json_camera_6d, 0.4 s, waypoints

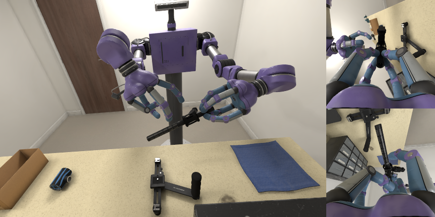R -5 26 526, 53 78 31, 72 -62 32, 46, tips 0 34 121, 44 0 179, 0 100 179, -45 0 179. L 158 11 543, -89 42 15, 34 42 84, 14, tips 0 17 177, 17 0 177, 0 -17 177, -17 0 177. Camera 600, -8 -84 -53
{"right": {"position": [-0.005, 0.026, 0.526], "rotation": [-0.449, -0.052, 0.892, 0.716, -0.618, 0.325], "gripper": 0.046, "thumb": [0.000, 0.034, 0.121], "index": [0.044, 0.000, 0.179], "middle": [0.000, 0.100, 0.179], "ring": [-0.045, 0.000, 0.179]}, "left": {"position": [0.158, 0.011, 0.543], "rotation": [-0.291, -0.805, 0.516, 0.342, 0.417, 0.842], "gripper": 0.014, "thumb": [0.000, 0.017, 0.177], "index": [0.017, 0.000, 0.177], "middle": [0.000, -0.017, 0.177], "ring": [-0.017, 0.000, 0.177]}}

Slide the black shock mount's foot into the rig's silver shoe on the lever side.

{"right": {"position": [-0.008, 0.028, 0.527], "rotation": [-0.353, -0.148, 0.924, 0.760, -0.621, 0.191], "gripper": 0.047, "thumb": [0.000, 0.034, 0.122], "index": [0.044, 0.000, 0.179], "middle": [0.000, 0.100, 0.179], "ring": [-0.044, 0.000, 0.179]}, "left": {"position": [0.153, 0.017, 0.546], "rotation": [-0.179, -0.654, 0.735, 0.352, 0.656, 0.668], "gripper": 0.000, "thumb": [0.000, -0.008, 0.160], "index": [-0.018, 0.001, 0.151], "middle": [0.001, 0.016, 0.154], "ring": [0.017, 0.000, 0.153]}}
